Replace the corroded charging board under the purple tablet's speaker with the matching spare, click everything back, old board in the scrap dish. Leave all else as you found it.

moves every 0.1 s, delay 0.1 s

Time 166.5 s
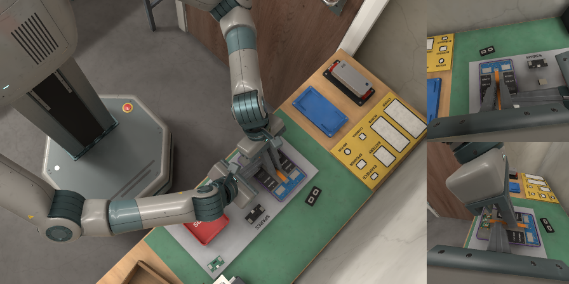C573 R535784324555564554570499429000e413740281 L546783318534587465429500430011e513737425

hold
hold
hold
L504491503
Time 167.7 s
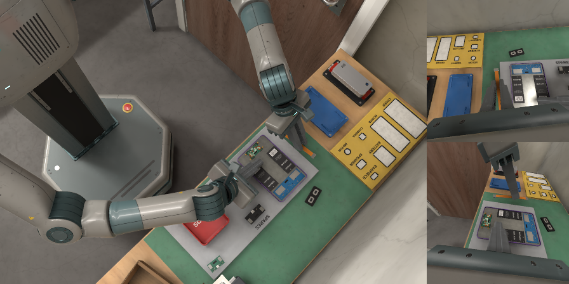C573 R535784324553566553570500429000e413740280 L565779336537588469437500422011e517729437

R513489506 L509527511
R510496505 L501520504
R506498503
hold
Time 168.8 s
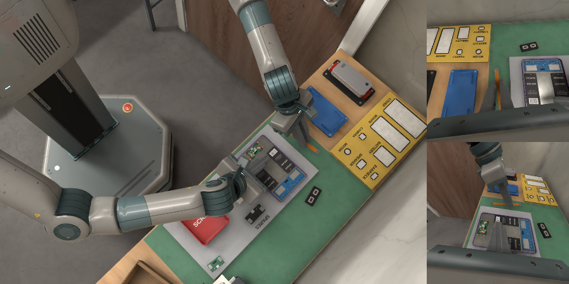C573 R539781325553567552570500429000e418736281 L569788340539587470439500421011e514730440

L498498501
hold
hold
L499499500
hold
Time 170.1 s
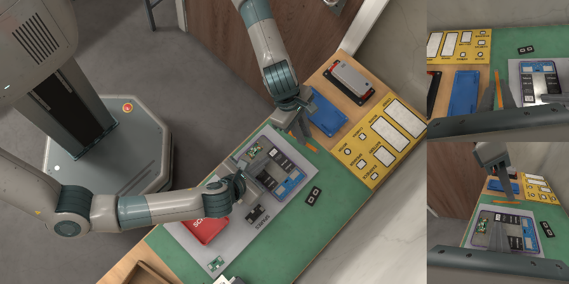C573 R540785326554565553570500429000e418737283 L567780340539587470439500421018e516727441

L442491503499505499517
L437498499499505499500
L439501489499506499528
L445504475498507499500
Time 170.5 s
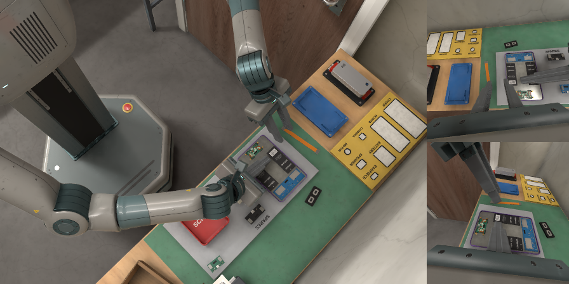C573 R540785326556563554570499429000e418738284 L549775341539586467435501424035e513728447

L459508470498507499500
L472513473499506499500
L485514483
L494510491
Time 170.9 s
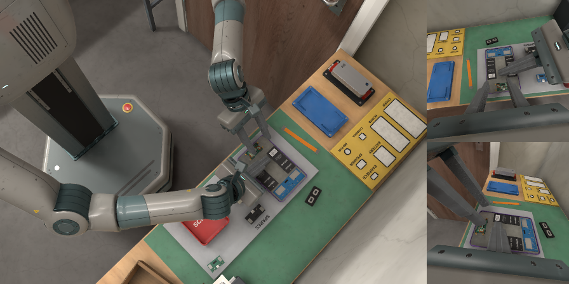C573 R540785325556563554570499429000e418738284 L534777334538585463430500429050e509735442

hold
hold
hold
hold
hold
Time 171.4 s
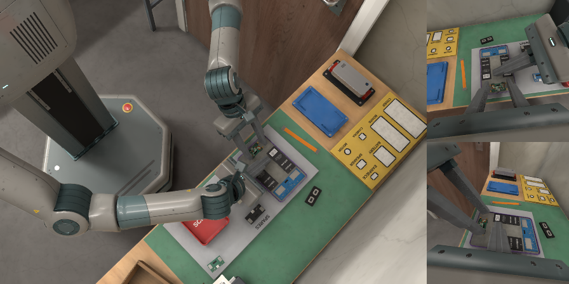C573 R540785325556563554570499429000e418738284 L532780331538585463429501430050e507737440

L501500500
L502500500
hold
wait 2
L501506500
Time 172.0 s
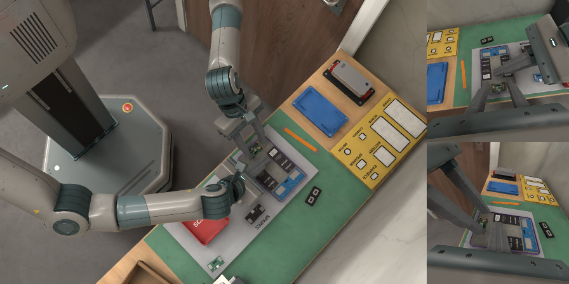C573 R540785325556563554570499429000e418738284 L533780331538585463429501430050e507737440

L501512500
L500517500500500501500
L500516500
L499511500
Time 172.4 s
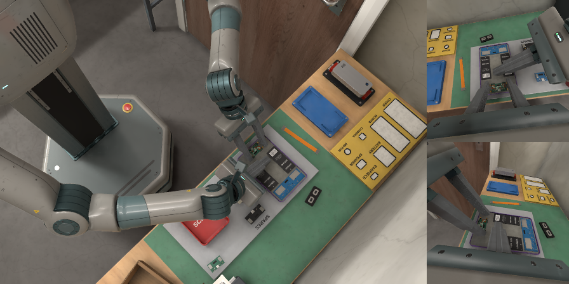C573 R540785325556563554570499429000e418738284 L533783331537585463429500430050e507738440

hold
hold
hold
L501500500500500500460
L501500500500500500460
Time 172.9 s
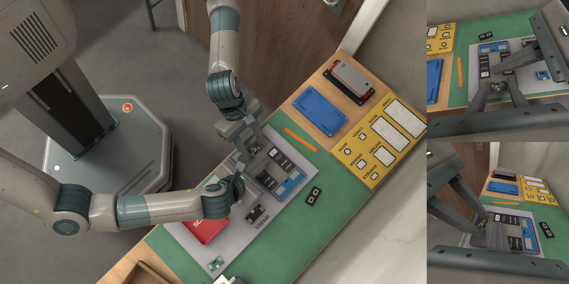C573 R540785325556563554570499429000e418738284 L532785331537585462429500430050e506738441

L501500500500500500460
L500500500500500500490
L500499500500500500490
L500496500500500500490
L500492500
L500487500
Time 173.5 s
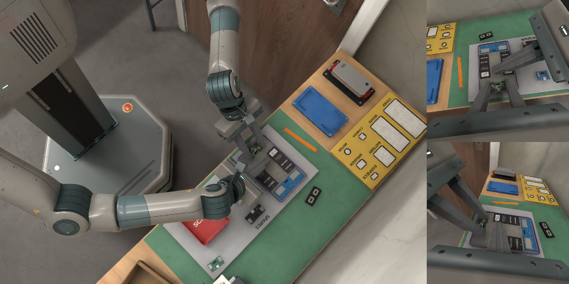C573 R540785325556563554570499429000e418738284 L533785331537585463429500430042e506738441

L500484499
L500488500
hold
hold
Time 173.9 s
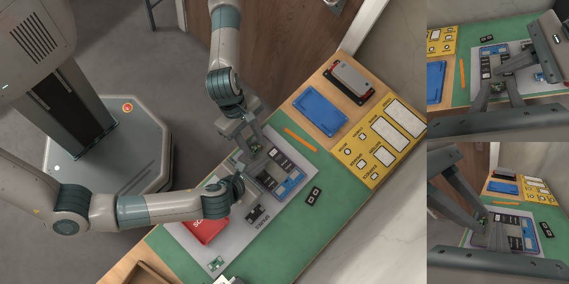C573 R540785325556563554570499429000e418738284 L532781331537585462429500430042e507737440

hold
hold
hold
R494512499
R492498498
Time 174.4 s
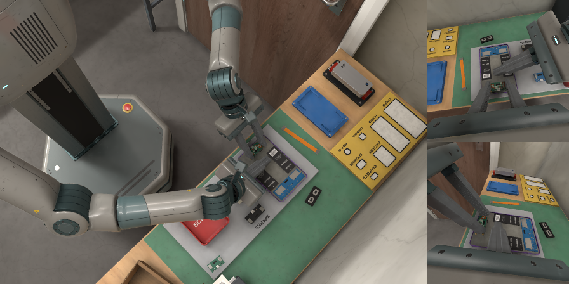C573 R540785325556563554570499429000e418738284 L533781331537585462429500430042e507737440

R486481493e493498486
R478464488497501503500e485499477 L499497499
R464456478e471503467 L496487497
R449462471499501500500 L490478493500501499500
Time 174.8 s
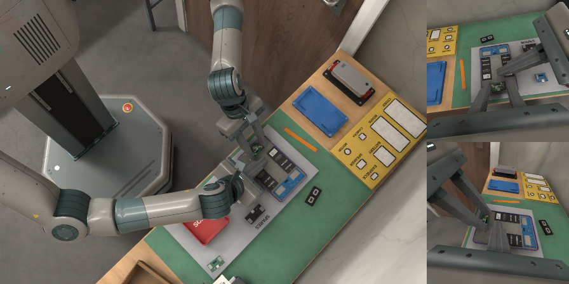C573 R536779323554567552570500428000e413738277 L534781331537585463429500430042e507737440

R440472465500501500500 L480478479500502499500
R438477463 L471485465500504500500
R439478462501501501500 L463493453500505500500
R439478462 L459498448500505500500
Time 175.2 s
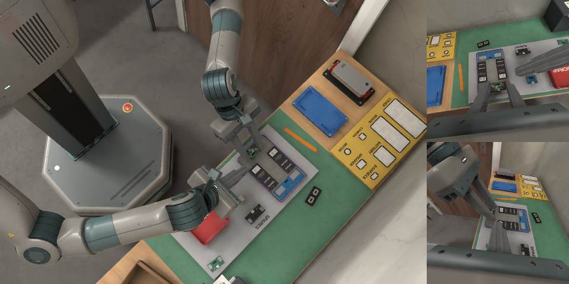C573 R520770313555567550568499427000e400741267 L528776326536585462427500431042e508739434

R439477463501501501500 L457500447500506500500
R438478464500501500518e444497470 L456501447500506500500
R438478464500501500500e443496472 L457500447499506500500e492510443
R438478463500501500521 L456501447499506500500e501500443
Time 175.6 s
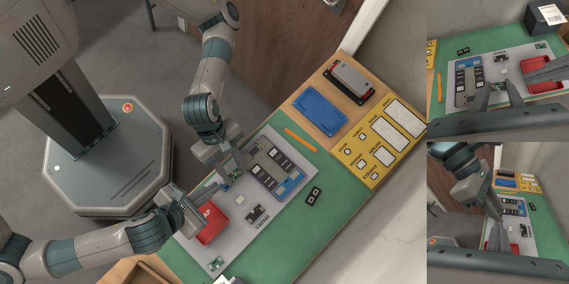C573 R501763301555567550567500426015e382740255 L516775309534585460423500436042e504747415

R439478463501501500500 L458501448499505500500e508492444
R439478463501501500518 L460501451500505500500e508489446
R439478463 L466501459500505500500e505491454
R439477463500501500518 L473500469e501493464
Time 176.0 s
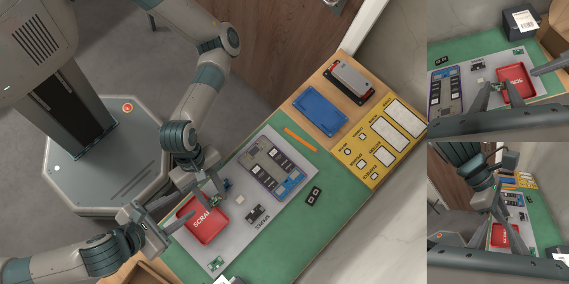C573 R481756288556567549566500425054e363738246 L502776291532585457420500441042e505746396

R439477464 L483500481
R440477464500501500518
R441478465 L497500498500501501500
R444479467501501501500
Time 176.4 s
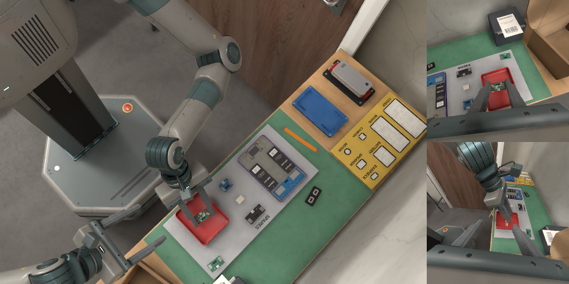C573 R461748276557567548565499424090e342730240 L495776283531585457418501443042e505745387

R452482472
R463486479
R477491487500500500500
hold
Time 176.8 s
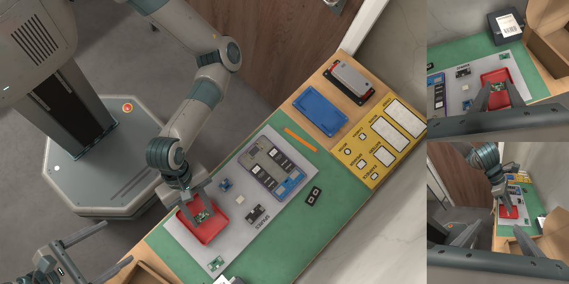C573 R444742266557567548564500423090e324721237 L495776283530585457417500444042e505744387

hold
hold
hold
hold
hold
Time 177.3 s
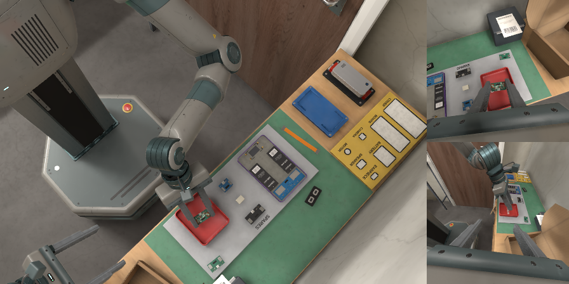C573 R442741264557567548564500423090e321719236 L495776283530585457417500444042e505744387

R501499503 L499499503
hold
L499499503
hold
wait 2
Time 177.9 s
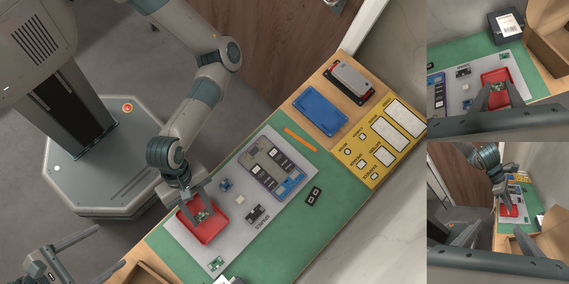C573 R442741264557567548564500423090e322719236 L494776283530585457417500444042e505745387

L500508502e505496502
L500518502e510493503
L500524502e513490504
L500523501e512490503
L500516501e509493502
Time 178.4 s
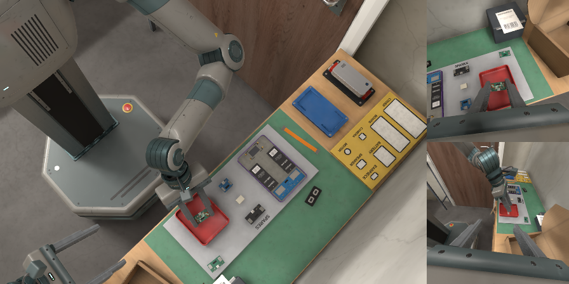C573 R442741264557567548564500423090e322719236 L494782283530585457417500444042e508742388

Le505496501
hold
hold
L500499502500500500510
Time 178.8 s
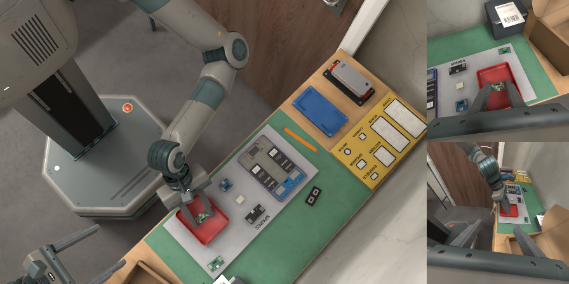C573 R442741264557567548564500423090e322719236 L494785283530585456417500444042e509741389

L500499502500500500506
hold
hold
L500497501
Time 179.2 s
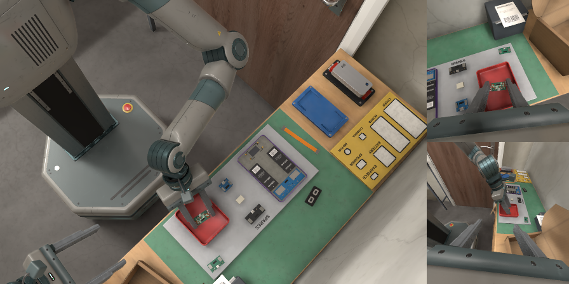C573 R442741264557567548564500423090e322719236 L494785283530585457417500444048e509741389

L500487501
L500475500500501500500
L501468496500507500500
L504470492500513500500
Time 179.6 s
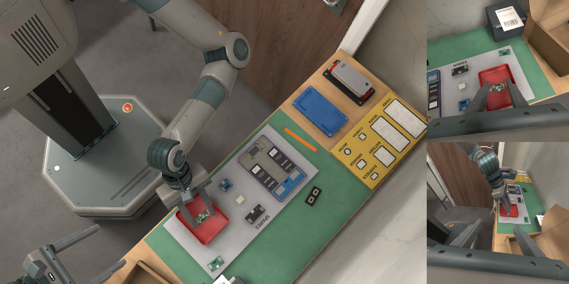C573 R442741264557567548564500423090e322719236 L494780283529585456417500444048e510740388

L506479488500519500500
L507489486500522500500
L507495485500524500500
L507498485500525500497
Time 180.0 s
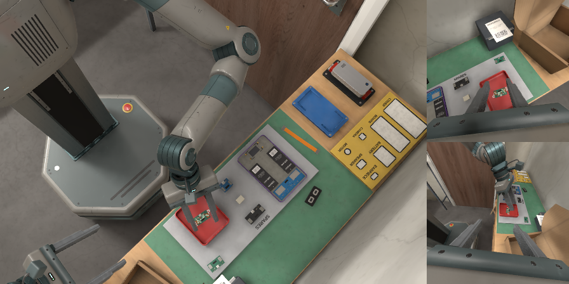C573 R442741264557567548564500423090e322719236 L496774279520585452407500463048e516734387

L507499486501525500500
L507499486500524500500
L507499486500524500500
L507499486500524500496
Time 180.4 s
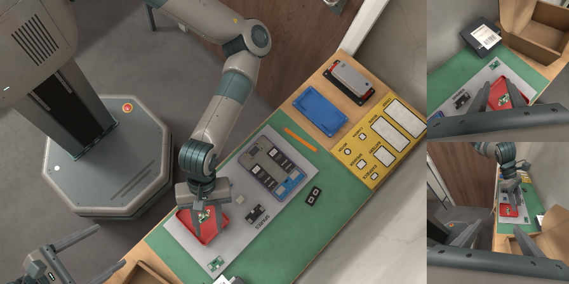C573 R442741264557567548564500423090e322719236 L499774274506586449401501490045e522727388

L507498486500524500500
L507499487500524500500
L507499488500524500500
L507499488501525500497
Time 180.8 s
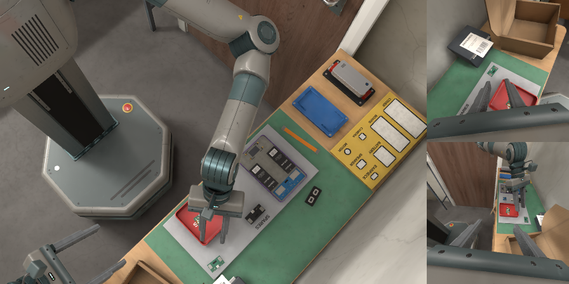C573 R442741264557567548564500423090e322719236 L501774269492586449401501517041e526721386

L507498488501525500500
L507498487500525500500
L507498488500524500500
L507499488500524500496
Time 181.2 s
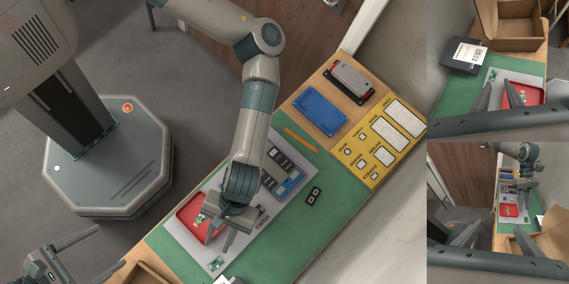C573 R442741264557567548564500423090e322719236 L504774264477586455412501547038e528714379

L508498488500524500500
L507499488500524500500
L507499488500524500500
L505502489500523500500
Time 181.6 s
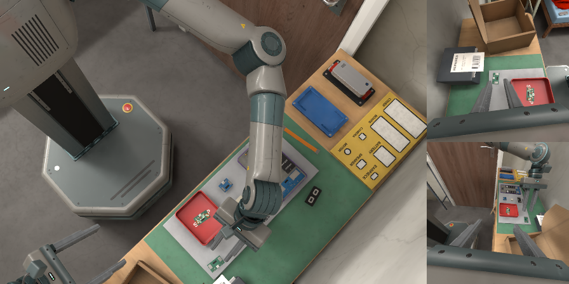C573 R442741264557567547564500423090e322719236 L506774260466586462425500567034e528712372

L500509489500517499500
L493516490500510499500
L492515493
hold
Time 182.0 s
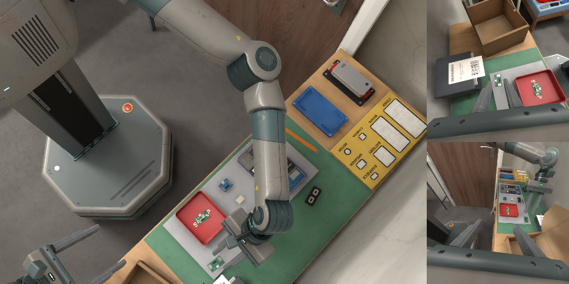C573 R442741264557567548564500423090e322719236 L506777256460586469439500579034e524710362

hold
L500500501500500500500
hold
hold
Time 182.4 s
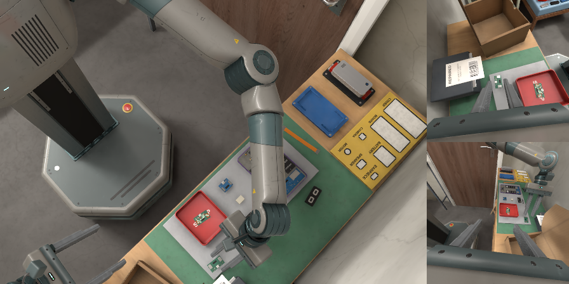C573 R442741264557567548564500423090e321719236 L505779256460587470439500580034e523711361

hold
L495507498
L492514495
L489519493
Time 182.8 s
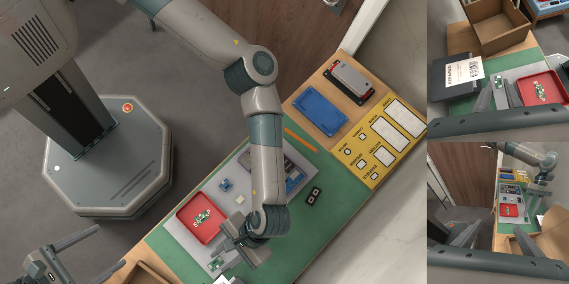C573 R442741264557567548564500423090e322719236 L505780255460587470439500580034e523711360

L490518493
L493512496
hold
hold
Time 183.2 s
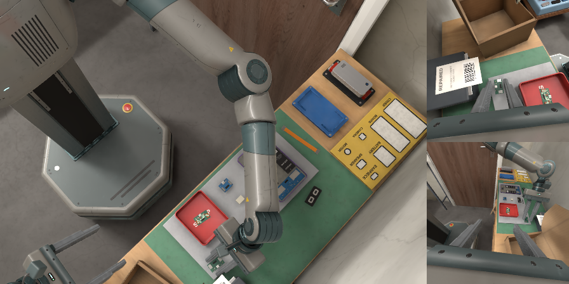C573 R442741264557567548564500423090e322719236 L501786252460587470439500580034e519714357

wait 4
L501499501
hold
hold
hold
L500498501500500500466
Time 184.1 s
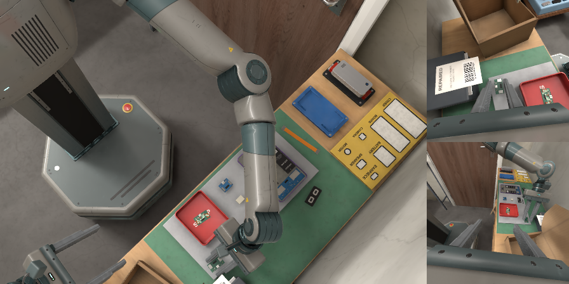C573 R442741264557567548564500423090e322719236 L502786252460587470439500580034e519714357

hold
hold
hold
L500499503
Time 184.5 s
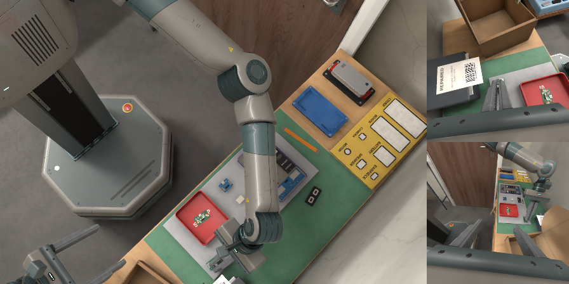C573 R442741264557567548564500423090e322719236 L502786252460587470439500580006e519714357

L504489506
L510478510500499500500
L515469512500494500500
L515470513500488500500
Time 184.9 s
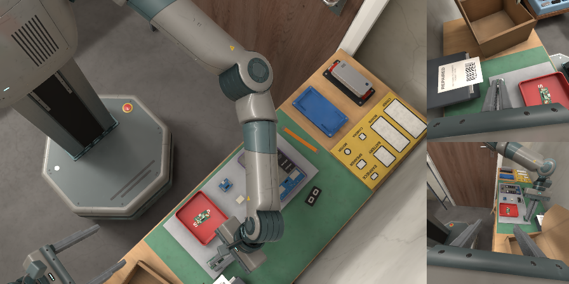C573 R442741264557567548564500423090e322719236 L503783253461587470439500579006e520713358

L512479511500482500500
L507488507500479501500
L504495504500477501500
L502499503500476501500
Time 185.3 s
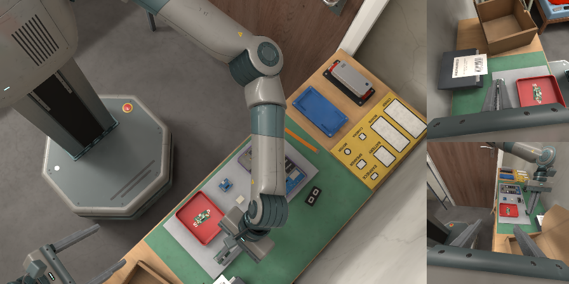C573 R442741264557567548564500423090e321719236 L507775257466587464427500568006e526711366

L502499503499475500500
L502499503499475500500
L503498504499475500500
L503499504500475500500
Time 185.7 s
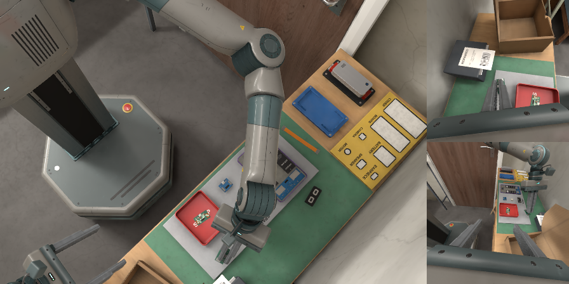C573 R442741264557567548564500423090e322719236 L508775257477587456411500545006e527712372

L503499504500475500500
L503499504500476500500
L503499504500476500500
L503499505500475500500
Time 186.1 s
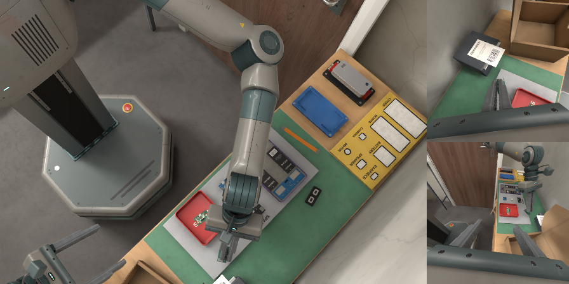C573 R442741264557567548564500423090e322719236 L509775258491587451402500519006e527715376

L504499505500475500500
L504499505500475500500
L503499505500475500500
L503499505500475499500
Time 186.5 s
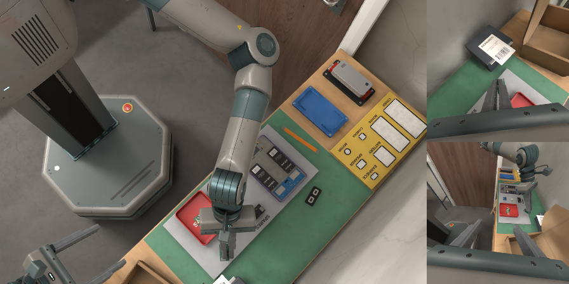C573 R442741264557567548564500423090e322719236 L511775259504587450400500491006e525719376

L503499506500475499500
L503501506500476499500
L502511505499480500500
L501522505500485500500
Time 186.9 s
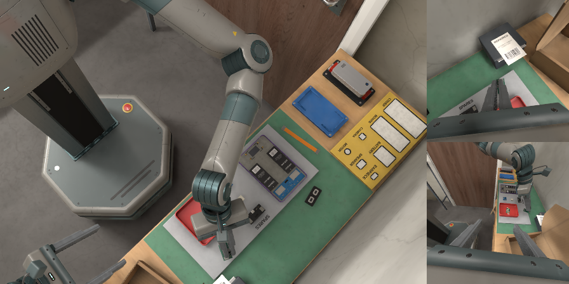C573 R442741264557567548564500423090e322719236 L512775261518587454407500463006e521723374

L501529504500491500500
L501526502e492510499
L500518502e496505500
hold
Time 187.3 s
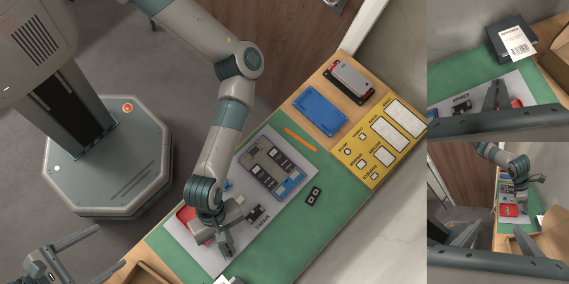C573 R442741264557567548564500423090e322719236 L512784262525587457413500451006e517729373

L500502502
hold
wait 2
L500499501
L500498501
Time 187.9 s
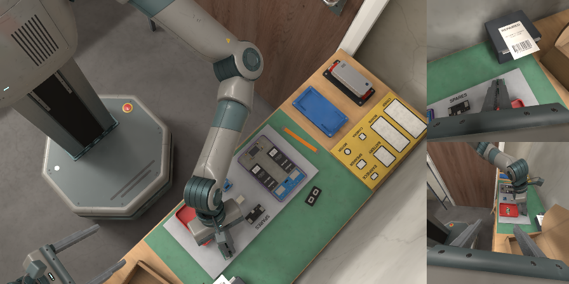C573 R442741264557567548564500423090e322719236 L512786262525587457413500451006e517729374

hold
L500498501500500500510
L500498501500500500508
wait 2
L500496501
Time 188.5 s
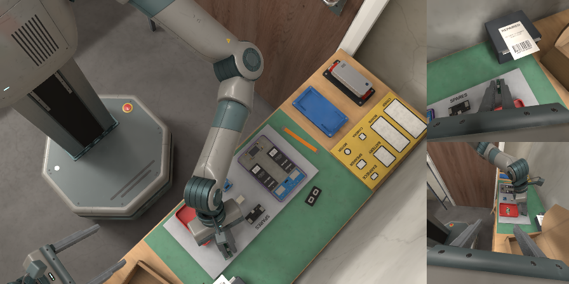C573 R442741264557567548564500423090e322719236 L512785262525587457413500451014e517728373

L500485502
L500473501499501500500
L500466501499507500500
L498468500499514500500
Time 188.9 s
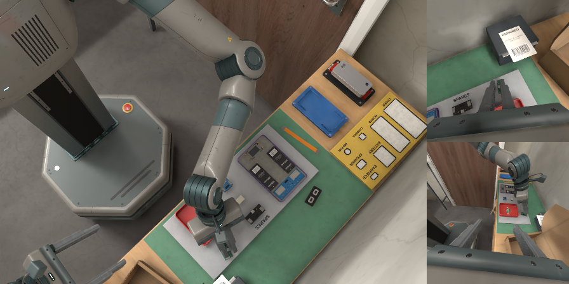C573 R442741264557567548564500423090e322719236 L512780262524587456413500451014e518727373

L498478500500519500500
L498488499500523500504
L497496499500524501500
L497498499499525501504
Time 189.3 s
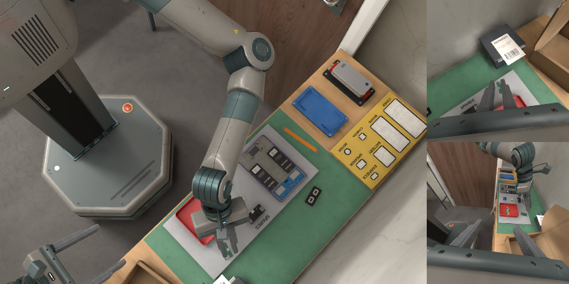C573 R442741264557567548564500423090e322719236 L511774261515587452404500471018e523722375

L497499499499525501500
L497499500499525500504
L497498500499525500500
L497499500499525500504
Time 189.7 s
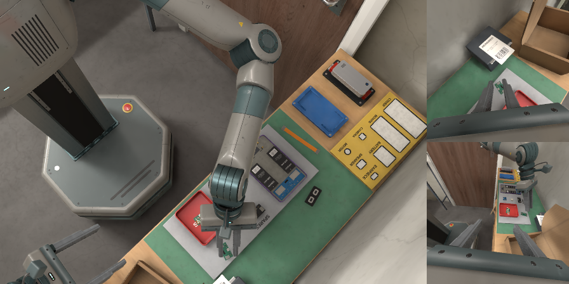C573 R442741264557567548564500423090e322719236 L511774261500586450400500499026e526717378

L496499500499525501500
L497499501499525501504
L497498501499525501500
L497499502499525500505
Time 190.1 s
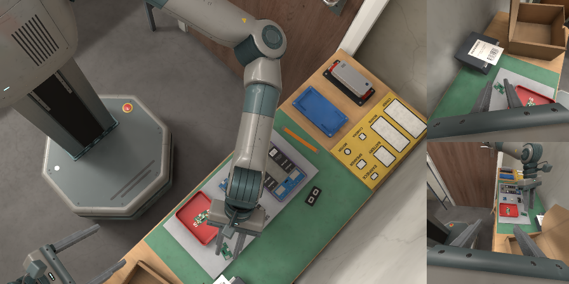C573 R442741264557567548564500423090e322719236 L510774260485586451404499527034e529714378

L497498501499525500500
L497498502499525500504
L497498502499525500500
L497498502499525500504
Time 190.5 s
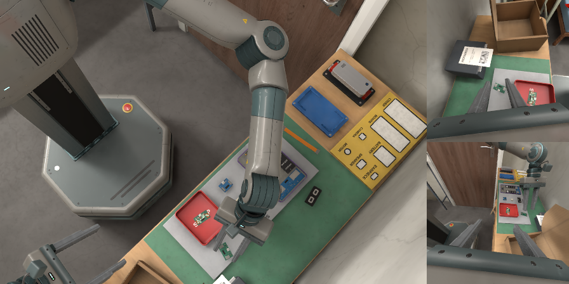C573 R442741264557567548564500423090e322719236 L509774260472585456415499553043e529711376

L498499502499525500500
L498499503500525500504
L498499503500525500500
L498500503499523500500
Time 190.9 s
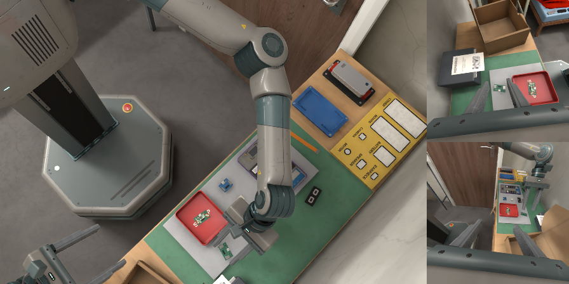C573 R442741264557567548564500423090e322719236 L508774261460585465434500575051e528709370

L498509503499518500500
L499518503500512500500
L499517502
L500510502
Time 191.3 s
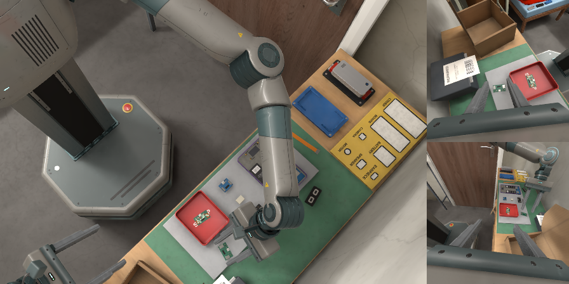C573 R442741264557567548564500423090e322719236 L508777261454585474450500587051e526709364

hold
hold
hold
L501507501
L501515500
